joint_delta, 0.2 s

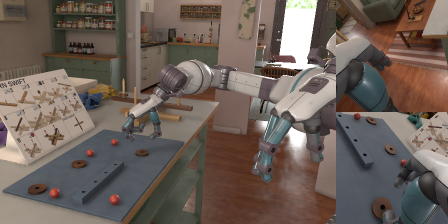R joints -16 89 60 124 68 -68 48, 639 -474 915, 3 3 -100, 98 -19 2, 33, tips 24 21 137, 24 95 139, 9 54 92. L joints 145 54 -75 132 82 -97 77, 585 138 1089, 0 0 -100, -100 0 0, 119, tips 21 14 152, 30 -130 154, 6 -130 154. Torso joints 273. Base. Camera 1025 495 1331, -43 -86 -28, -90 44 3

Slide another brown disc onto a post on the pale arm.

R491493484504481522508501t500499500i500500500m500500500 L500501500500500500500500 B500500500
